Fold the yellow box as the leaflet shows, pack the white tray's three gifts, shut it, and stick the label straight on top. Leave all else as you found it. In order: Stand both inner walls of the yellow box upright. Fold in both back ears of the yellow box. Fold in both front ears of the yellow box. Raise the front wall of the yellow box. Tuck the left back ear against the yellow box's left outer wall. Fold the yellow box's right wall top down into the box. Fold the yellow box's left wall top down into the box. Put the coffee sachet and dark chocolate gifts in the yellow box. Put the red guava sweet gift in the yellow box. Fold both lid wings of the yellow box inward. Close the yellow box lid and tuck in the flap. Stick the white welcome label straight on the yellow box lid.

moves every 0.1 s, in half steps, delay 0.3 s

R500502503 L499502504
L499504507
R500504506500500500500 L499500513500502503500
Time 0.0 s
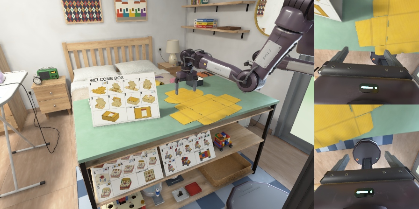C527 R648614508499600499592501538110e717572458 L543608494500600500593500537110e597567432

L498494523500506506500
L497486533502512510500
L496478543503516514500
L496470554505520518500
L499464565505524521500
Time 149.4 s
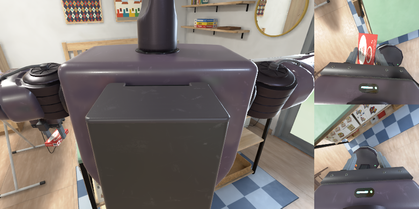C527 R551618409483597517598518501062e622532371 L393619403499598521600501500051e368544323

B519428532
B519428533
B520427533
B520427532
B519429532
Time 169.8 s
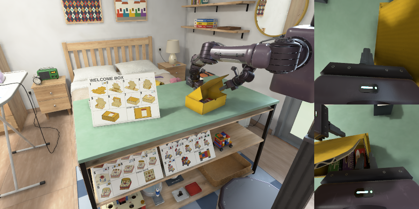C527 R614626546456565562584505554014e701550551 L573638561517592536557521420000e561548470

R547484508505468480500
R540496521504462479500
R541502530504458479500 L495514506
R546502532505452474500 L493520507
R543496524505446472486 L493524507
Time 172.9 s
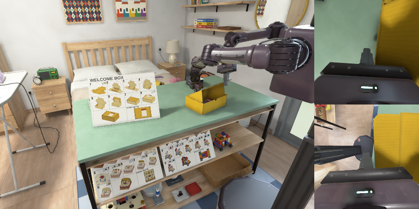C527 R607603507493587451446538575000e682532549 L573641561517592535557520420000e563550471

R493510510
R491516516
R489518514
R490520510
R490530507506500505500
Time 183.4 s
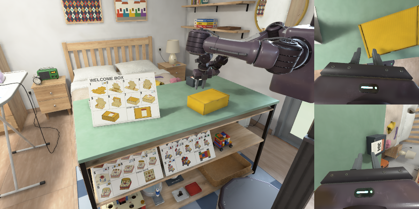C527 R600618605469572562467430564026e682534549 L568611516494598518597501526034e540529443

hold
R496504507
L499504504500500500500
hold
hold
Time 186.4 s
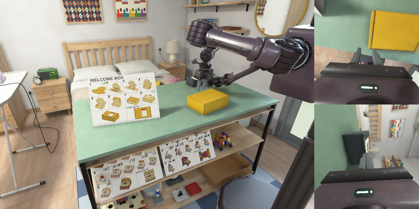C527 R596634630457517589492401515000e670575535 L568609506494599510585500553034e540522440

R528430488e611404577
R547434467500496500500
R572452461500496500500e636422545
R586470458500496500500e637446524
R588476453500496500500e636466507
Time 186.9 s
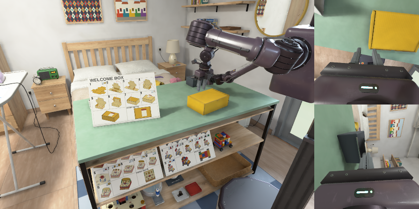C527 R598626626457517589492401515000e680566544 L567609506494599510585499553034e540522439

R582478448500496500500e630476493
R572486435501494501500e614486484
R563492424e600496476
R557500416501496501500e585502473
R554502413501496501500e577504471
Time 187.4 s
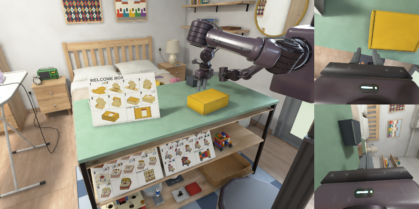C527 R621616612454518587491402516000e711556549 L568609506494599510585500553034e540522440

R555504412500496500500e571508468
R547502412501496501500e560514468
R509502415503494500500e533532473
R465502420503494500500e502556477
R430504429500496500500e478574479
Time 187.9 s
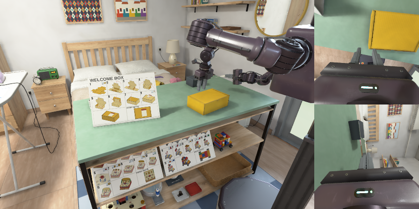C527 R638615588450518585491402516000e730558543 L568609506494599510585500553034e540522440

R410506438500496500500e461586474
R405504444500496500500e454590468
R405504444500496500500e451590456
R405504441501494501500e447590445
R409504439501494501500e447586434
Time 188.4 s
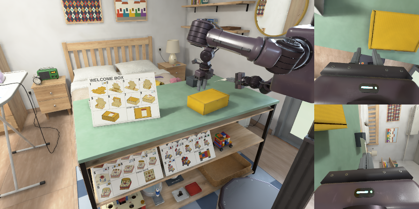C527 R628615566446518583490402515000e726574537 L568609506494599510585500553034e540522440

R421506429e452584419
R441508417500496500500e463578405
R469508410e485568393
R492508413e504556388
R499508428e511540403
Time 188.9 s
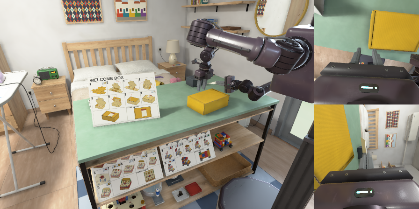C527 R604615549444517581490402514000e710598522 L567609506494599510585500553034e540522440

R501506449e512526426
R499506475e511514456
R497506494
hold
hold
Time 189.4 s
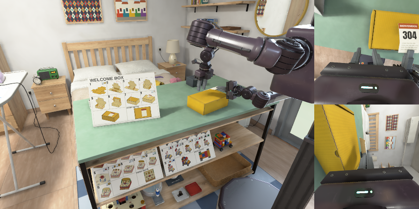C527 R601616527443517580490402514000e707611499 L567609506494599510585500553034e540522440

hold
hold
R497504500
R497504500
hold
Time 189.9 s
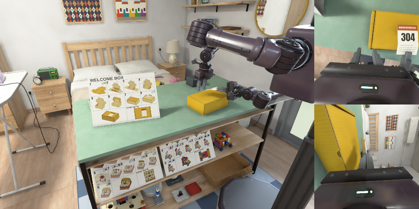C527 R601616527443517580490402514000e707611497 L567609506494599510585500553034e540522440

hold
B497503496
B490509486
B485515477
B486514478
hold
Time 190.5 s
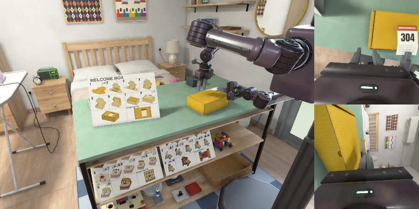C527 R602616526443517581490402514000e707611496 L568609506494599510585500552034e540522440

hold
hold
hold
hold
hold
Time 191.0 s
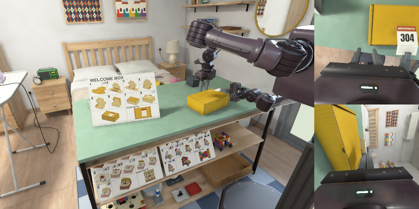C527 R605616522447517583491401514000e709611487 L570609504495599511588499548034e540522439

hold
hold
hold
hold
R491506522e508504483 L503508535500498500500
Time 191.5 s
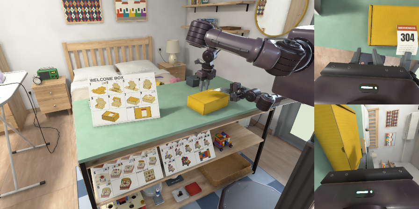C527 R605616522447517583491401514000e710611487 L571609504495599511588499548034e540522439

R479508537e505506477 L505512565500496500500
R473512546e501506476 L510516589497496500500
R473516546e501504479 L512518602497496500500
R480522533e504502484 L512520604500494500500
R489528517 L515522601500494500500
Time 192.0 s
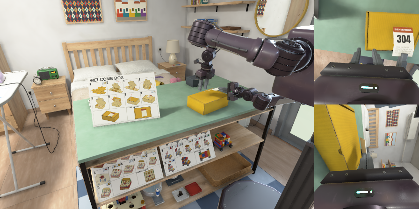C527 R602617527448517583491402515000e709612486 L571610513495599510587500550034e542523445

R495528506 L530526594
R499528501 L547532585500498500500
R501528496 L556544572
R504530493499500499500 L557554559499498501500
R503530491 L538558538e529510516
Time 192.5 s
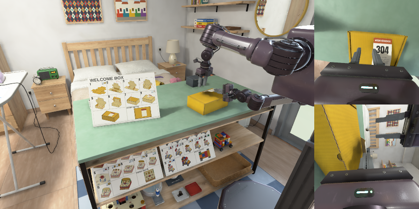C527 R599622533447517583491401515000e707612485 L578615539495599509585500553034e560528467

R503528491 L518558522
R500518494 L503554511
R496510499500500500510 L497546509
L493534507
L496526507
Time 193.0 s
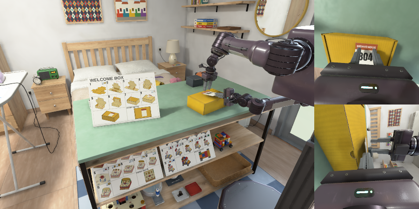C527 R601629531447518583490402515000e708613483 L589628549494599509584500554034e578538478

R499502501
R499500499
R505500489
R513502477
R524504460
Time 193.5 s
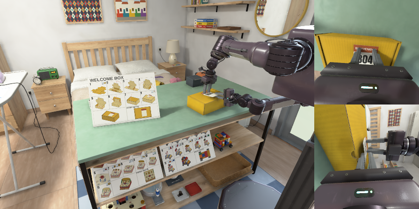C527 R601629531448518583491402515010e708613482 L589632549494599509584500554034e580542478

R530506451e543498458
R523522461e538498451
R509536481e526500461
R497544500
R489544512 L497518506499500499500
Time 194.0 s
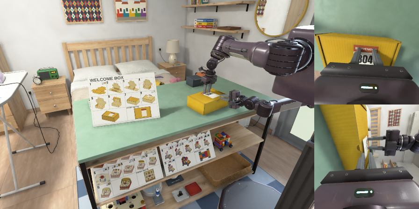C527 R607629521447518583491402516010e713613478 L589632549494599509584500554034e580542478

R486530517 L503518500
R486514517 L509518487
R490506510 L519518471
L530516457
L532516451
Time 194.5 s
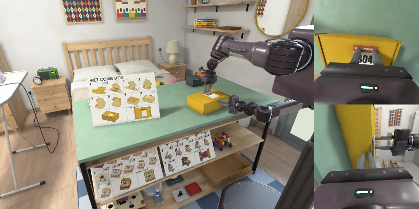C527 R607638522448518583491402515010e712613474 L589632548494599510584500554034e579541478

L531516455
L530516454
L531516452e465480478
L530514457e471480481
R497502506 L523510467496500496540e471486481
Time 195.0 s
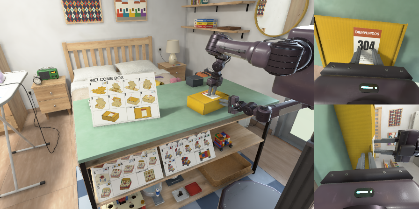C527 R606638522447518583491402515010e712613474 L596633538493599511584500554034e569539474

R517492497 L514484480496500496540
R541480489 L502454489497500497540
R559468501 L478436482499500499540
R569456523500500500540 L458440466496500499540
R568454539497500497540 L438456455494500497540
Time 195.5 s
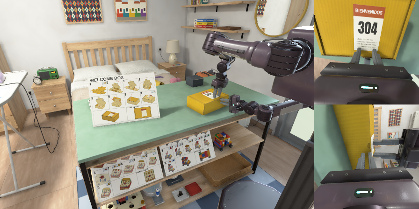C527 R609636521448518583491402515010e714613475 L601630528495599509585500553039e565537471

R567460546490500493540 L426470450494500497535e434464430
R565470553483500489540 L421478447494500497500e440454424
R565476556477500487540 L423478447494498495500e446446417
R565478556475498485540 L426478444494498495500
R564478557475498485540 L428478446494500497500
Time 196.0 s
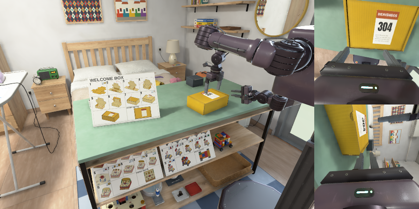C527 R629624529448525582487403521025e733606482 L587616516496600506585500553110e552529459

R558478555477498487540 L431478451494500497500e463470416
R551480551480500486540 L436482457494500497500e475458422
R540484543483500489532 L449486466e481466433
R528488532486498492500 L462490476496500499500e484480444
R515494519491498495500 L476496488
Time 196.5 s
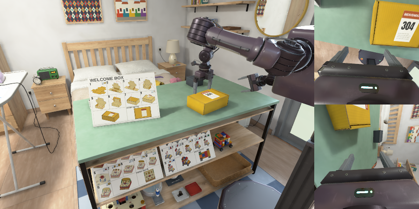C527 R647617544453549574474413541085e754583499 L567609501499600502584500554110e541521441

hold
hold
hold
hold
L497504503
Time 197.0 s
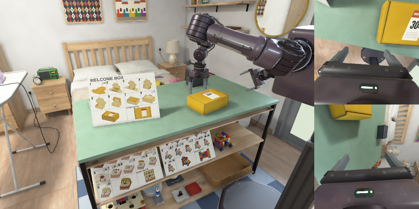C527 R653614548456557569470418548110e761561507 L560607496500600500585500553110e539517434

R496500507 L496504502
hold
hold
hold
hold
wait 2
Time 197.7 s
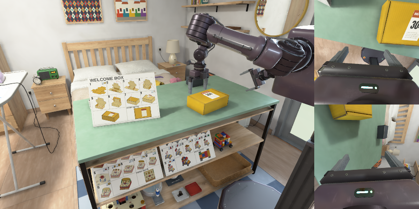C527 R653614548456557569470418548110e761561507 L560607496499600500584500554110e539517434

hold
hold
hold
hold
hold
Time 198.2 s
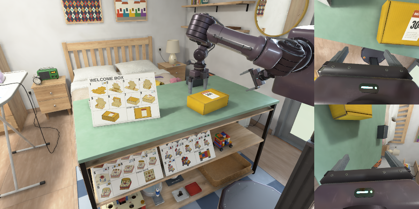C527 R653614548456557569470418548110e761561507 L560607496499600500584500554110e539517434

done
